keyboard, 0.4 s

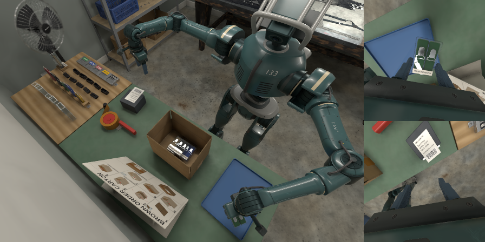R -243 693 780, 0 100 0, -58 0 82, 71. L 186 802 74, -1 100 -1, -95 -1 -31, 57. Base. Camera 1830, -3 85 52, 100 3 0

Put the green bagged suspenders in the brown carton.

L> a40 r70 w64 e19 x4
